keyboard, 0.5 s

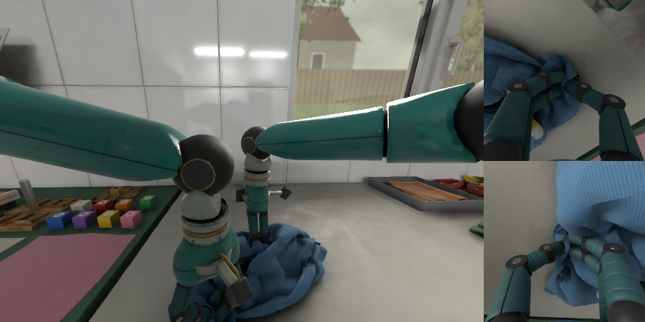R 30 287 343, -2 100 1, 15 1 -99, 3, tips 0 -8 140, 12 12 143, -12 12 143. L -47 288 180, -1 100 0, -82 -1 -57, 2, tips 0 11 140, 12 -8 143, -12 -9 142. Base. Head 0 15. Camera 1084, 0 26 97, 100 0 0

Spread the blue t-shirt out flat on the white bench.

R> z26 thumb 0 -18 6 index 0 13 5 middle 0 14 4 L> f1 z27 thumb 0 13 4 index 0 -16 4 middle 0 -15 4
